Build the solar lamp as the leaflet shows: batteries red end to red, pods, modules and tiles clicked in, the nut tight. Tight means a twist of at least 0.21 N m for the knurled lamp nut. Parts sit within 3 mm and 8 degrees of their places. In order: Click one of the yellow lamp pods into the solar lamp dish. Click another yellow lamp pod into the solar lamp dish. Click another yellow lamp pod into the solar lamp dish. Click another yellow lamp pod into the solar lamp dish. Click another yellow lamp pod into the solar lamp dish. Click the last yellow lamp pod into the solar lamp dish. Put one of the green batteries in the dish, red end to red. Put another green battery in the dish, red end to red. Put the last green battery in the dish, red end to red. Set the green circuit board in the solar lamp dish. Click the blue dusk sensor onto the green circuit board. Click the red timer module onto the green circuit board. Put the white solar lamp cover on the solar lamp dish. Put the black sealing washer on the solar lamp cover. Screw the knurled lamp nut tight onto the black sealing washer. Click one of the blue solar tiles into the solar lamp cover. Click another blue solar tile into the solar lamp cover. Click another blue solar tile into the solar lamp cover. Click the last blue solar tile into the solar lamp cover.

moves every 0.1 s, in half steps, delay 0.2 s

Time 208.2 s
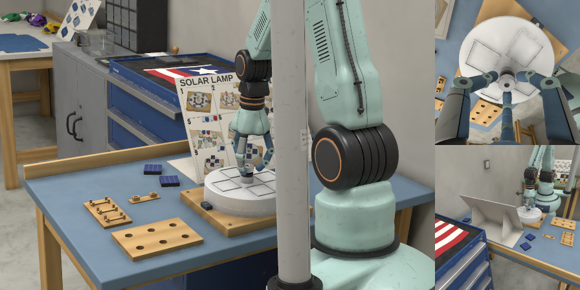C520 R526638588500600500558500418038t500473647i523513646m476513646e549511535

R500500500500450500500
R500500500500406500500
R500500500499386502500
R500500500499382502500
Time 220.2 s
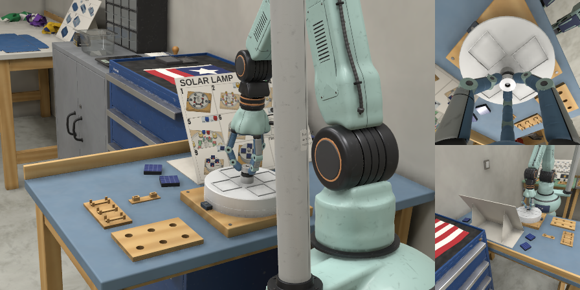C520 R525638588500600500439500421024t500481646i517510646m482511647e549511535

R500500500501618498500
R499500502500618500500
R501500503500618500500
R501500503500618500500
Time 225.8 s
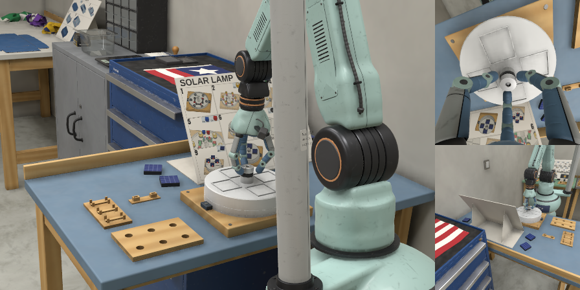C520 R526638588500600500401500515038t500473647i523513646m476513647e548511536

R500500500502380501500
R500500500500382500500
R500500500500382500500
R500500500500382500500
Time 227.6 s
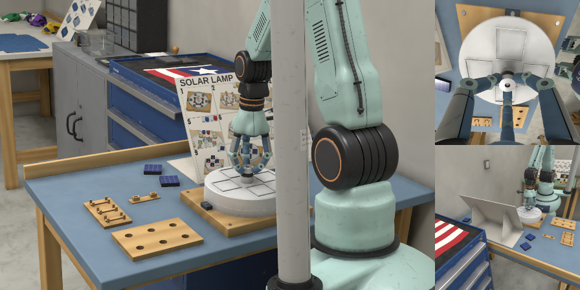C520 R525638588500600500508500400024t500481647i517509646m482511646e548511536

R500500500500618500500t500513494i484492492m516489491
R500500500500618500500t500515493i482491490m518488490
R500498500500620500500
R500498500500620500500i481491490m518487490
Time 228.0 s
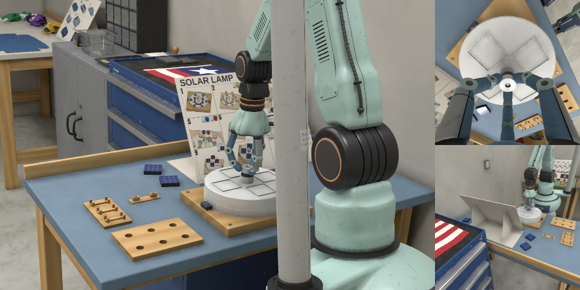C520 R525639588500600500430500428024t500481646i517509646m483511646e548511536

R500500500498618499500
R499500502498618499500
R501498503501620498500
R502498501501618498500
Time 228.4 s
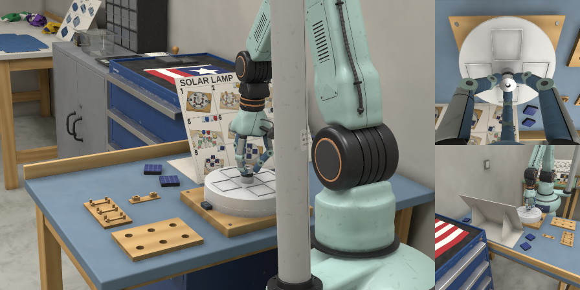C520 R525639588500600500400500510023t500481646i517510646m483511646e549511536

R502500501500620500500
R501500503500620500500
R501498503500618500500
R502498501500618500500
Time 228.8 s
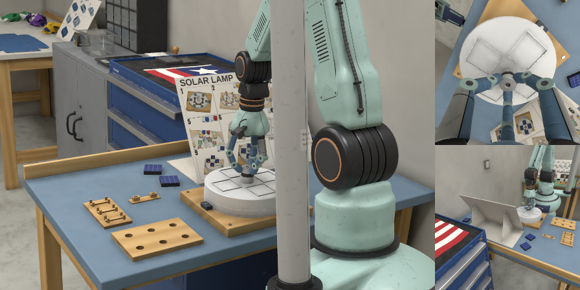C520 R525639588500600500436500577023t500481646i518509646m483511646e548511536

R502500501500620500500
R502500501500620500500
R502498501500620500500
R502500501501618498500
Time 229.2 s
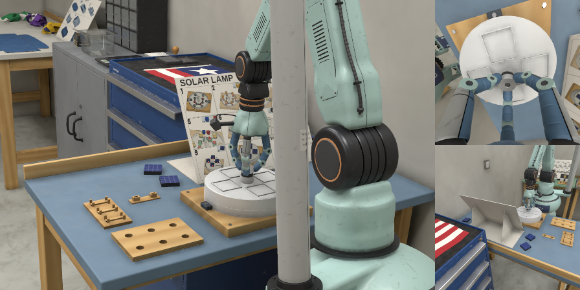C520 R525639588500600500531500595023t500481646i518509646m483510646e548511536

R502500501499618497500m516487490
R502498501500618500500
R502500501500620500500
R503500499500620500500
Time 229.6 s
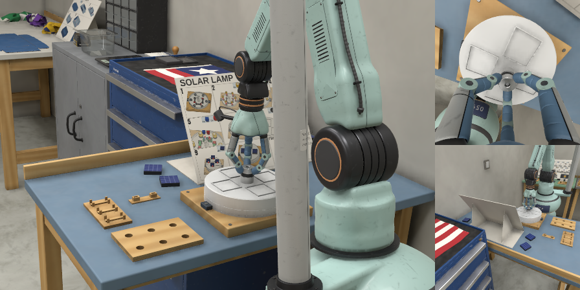C520 R525639588500600500589500546023t500481647i517509646m483510646e548511536

R503500499500620500500
R501500498501618498500
R500498500499610497500
R500500500498570499500
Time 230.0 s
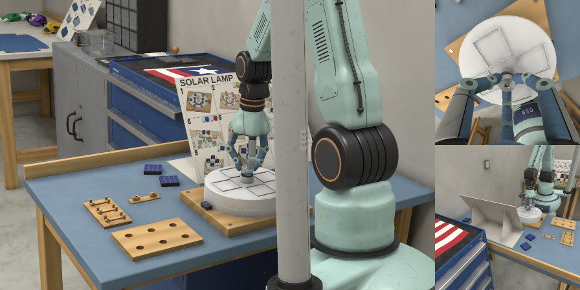C520 R525639588499600500586501449023t500480647i516509646m482509646e548511536

hold
R500498500500504500500i483491491m519489490
hold
hold
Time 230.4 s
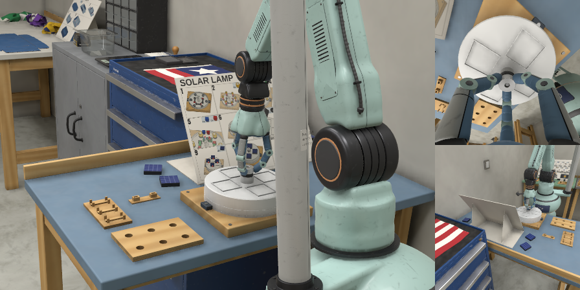C520 R525639588500600500558500418023t500481647i516510646m482509646e548512536

Rt500512494i487493493m514491492
Rt500504498i495497498m505497498
Rt500499500i501500500m499500500
Rt500497500i503502500m497501500
Rt500495500i504503500m496502500
Rt500493500i506503500m495503500
Rt500495500i504502500m497503500
Rt500498500m499502500
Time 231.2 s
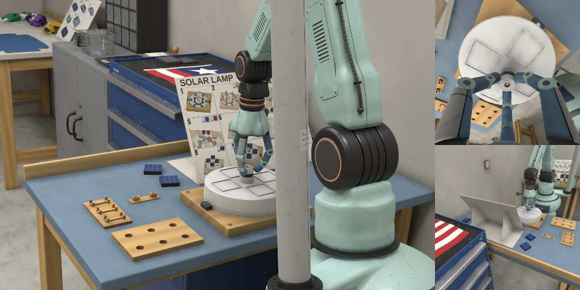C520 R525639588500600500558500418031t500476647i520512646m478511647e548511536

hold
hold
R500500500500492500500
R500500500500450500500
R500500500500406500500
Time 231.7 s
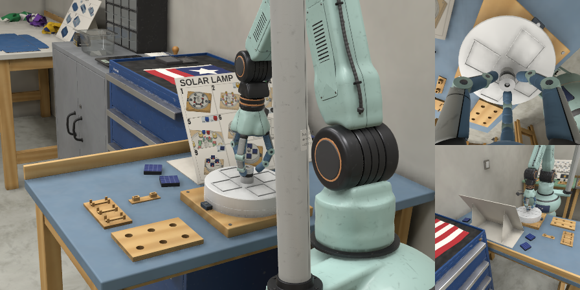C520 R525639588500600500558500418038t500473647i523513646m476514647e548511536

R500500500500386500500
R500500500499382502500
R500500500499384502500
R500500500501382503500
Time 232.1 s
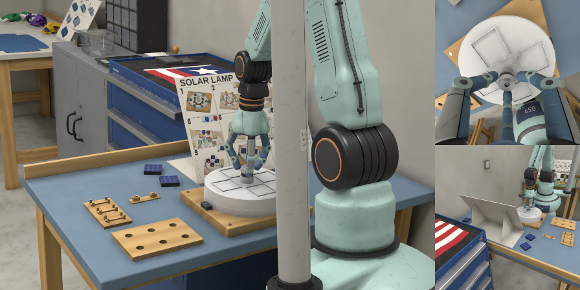C520 R525639588500600500593500464038t500473647i523513646m476514647e548511536

R501500498502382501500
R500500500500382500500
R500500500500382500500
R500500500499380502500
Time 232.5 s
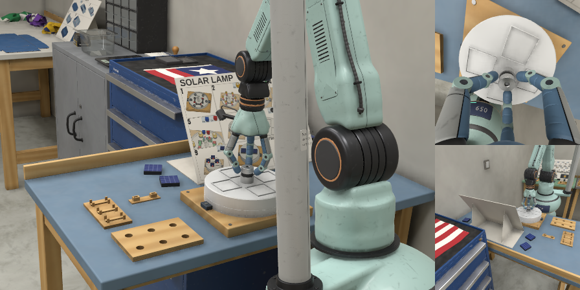C520 R525639588500600500587500550038t500473647i523513646m476514647e549511536

R500500500499384502500
R500500500500384500500
R500500500500382500500
R500500500500382500500
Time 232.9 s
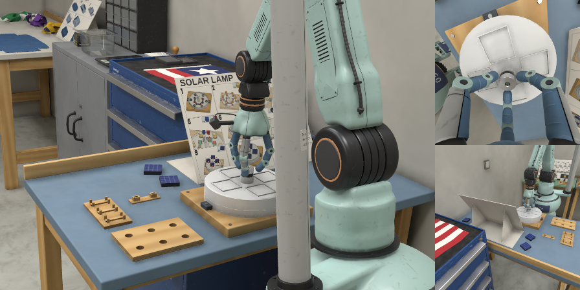C520 R525639588500600500517500599038t500473647i523513646m476514647e549511536

R500500500500382500500
R500500500500380500500
R500500500500382500500
R500500500499384502500
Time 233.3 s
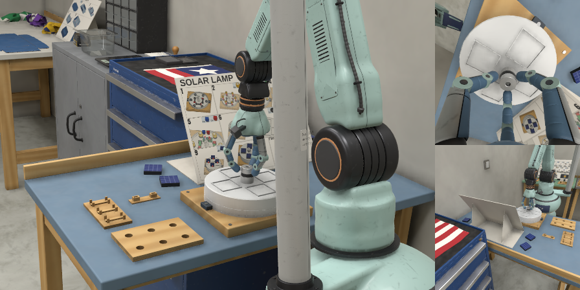C520 R525639588500600500434500575038t500473647i523513646m476514647e548511536

R500500500499382502500
R500500500500382500500
R500500500500382500500
R500500500500390500500t500505500i497498501m505497500
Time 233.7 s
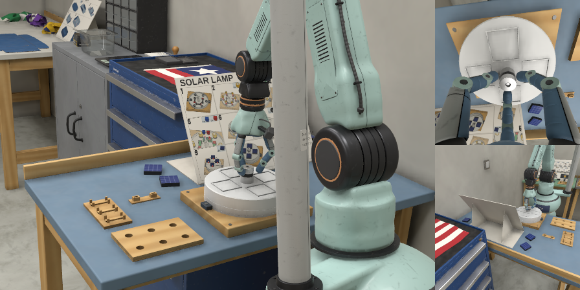C520 R525639588500600500400499496038t500473647i523513646m476514647e549511536

R500500500500430500500
R500500500500474500500t500505500i496498500m505497500
Rt500505500i495497500m505497500
Rt500505500i495497500m501499500
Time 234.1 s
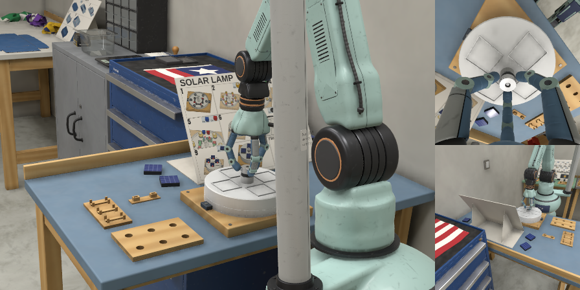C520 R525639588500600500429500430032t500476647i521512647m479512647e548511536

Rt500503500i498499500
Rt500505497i493496496m509495495
Rt500510495i487493493m516491492
R500502500500508500500t500510495i486492493m517491492
R500500500500550500500i487492493m515492493
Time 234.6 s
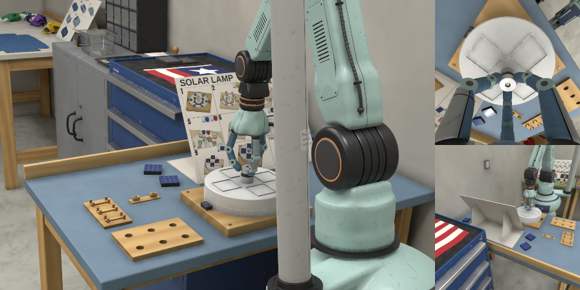C520 R526638588500600500430500429027t500480647i518511647m481511647e548511536

R500500500500594500500
R500500500500614500500t500510495i485493492m514490492
R500500500501616498500t500512494i483493491m515489491
R500500500501618498500t500513494i481492490m517488490
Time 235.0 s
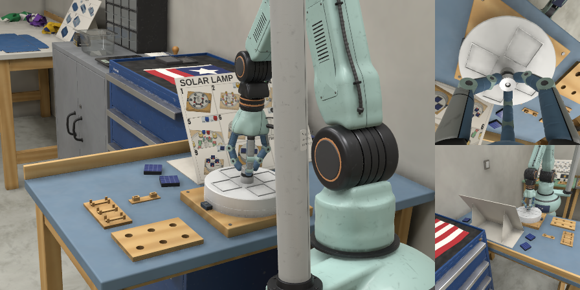C520 R525639588500600500409500459024t500481646i518509646m483511646e548511536

R500500500500620500500t500514494i480492490m518487490
R502500501500618500500
R502500501500618500500
R500500500500618500500
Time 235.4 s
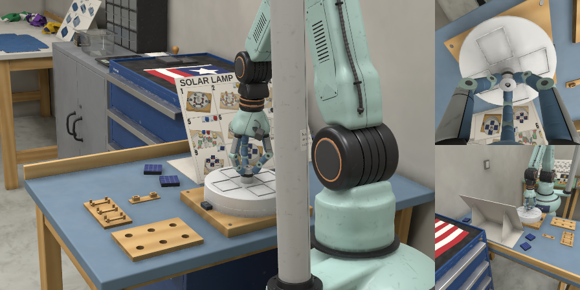C520 R525639588500600500406500534024t500481646i518509646m483511646e548511536

R500500500500616500500
R502500501500618500500
R502500501500618500500
R502500501500618500500t500514493i479493489m516487490
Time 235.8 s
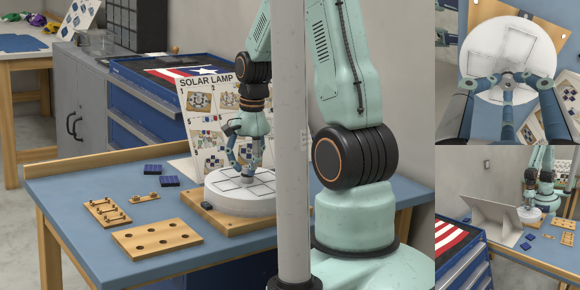C520 R525639588500600500477500597024t500481646i518509646m484511646e548511536

R501500503500618500500
R501500503501618498500
R502500501499618497500
R500500500500618500500i478496490m514486491
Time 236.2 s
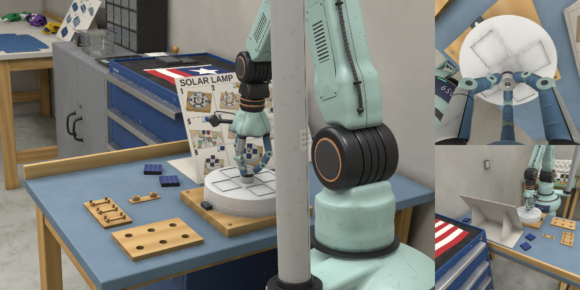C520 R525639588499600500561500579023t500480646i519508646m484511646e548511536

R501498503500614500500i477499490m512483491
R502500501500454500500
Rt500515493i478505491m510477490
hold
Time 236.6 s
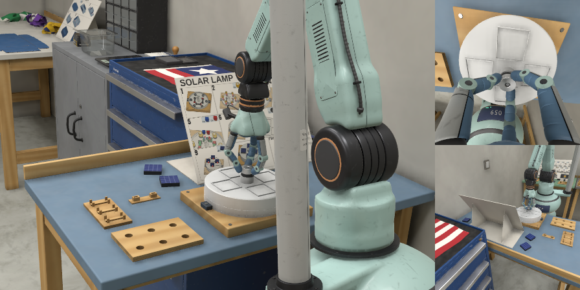C520 R525639588500600500600500504023t500480646i519503645m487515646e548512536

Ri483500492m516481488
hold
R504500493498502499500
R504500493498508499500i485498493
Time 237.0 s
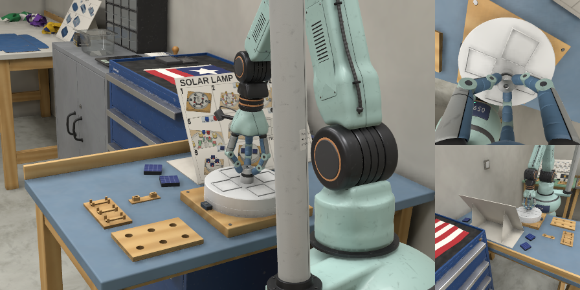C520 R525639589500600500590500543023t500480646i514509645m480511647e548512536

R504500493500510500500
R504500493500510500500
R504502493498506499500
Rm516480488
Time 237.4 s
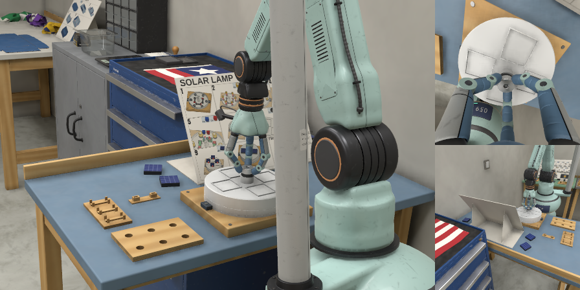C520 R525639589500600500592500538023t500480646i514509645m481511647e548512536

hold
R502500492500500500500
hold
hold
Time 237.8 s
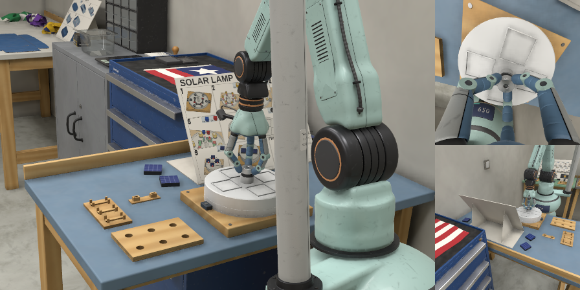C520 R525639589500600500593500535023t500480646i514508645m481511647e548512536

R504500493498506499500i485499494m516479488
R504500493498510499500
R502502492500510500500
R502502492500510500500i486501495m516478488
